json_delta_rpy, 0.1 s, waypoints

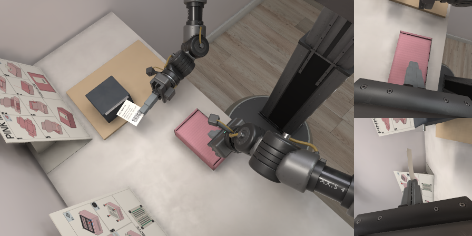R 541 -266 118, 98 20 -5, -4 -5 -100, 0. L 438 -55 114, 4 -56 -83, -100 -5 -1, 0. Base. Camera 658 107 864, -22 -34 -91, -74 67 -7

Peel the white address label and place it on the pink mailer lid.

{"right": {"position": {"x": -30.5, "y": 40.8, "z": 0.0}, "rotation": {"roll": -2.4, "pitch": 3.6, "yaw": 19.3}}, "left": {"position": {"x": 0.3, "y": -0.1, "z": 0.1}, "rotation": {"roll": 0.1, "pitch": 0.0, "yaw": 0.2}}, "base": {"forward": -0.4, "left": 0.0, "turn_left": 0.0}}
